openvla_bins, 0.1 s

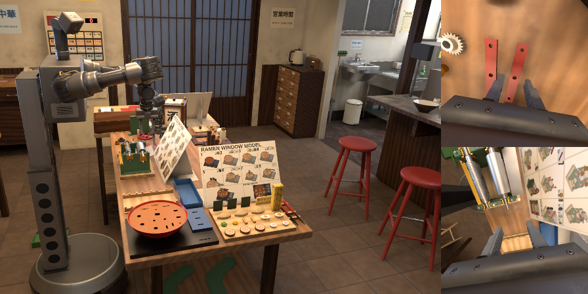R -390 -87 1905, -5 92 38, 95 -7 30, 49. L -420 -27 2411, -4 92 38, 95 -9 31, 41. Base. Camera 941, 4 -92 -38

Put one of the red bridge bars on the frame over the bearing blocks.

128 128 128 128 128 128 114 128 132 130 128 128 128 96 128 128 128
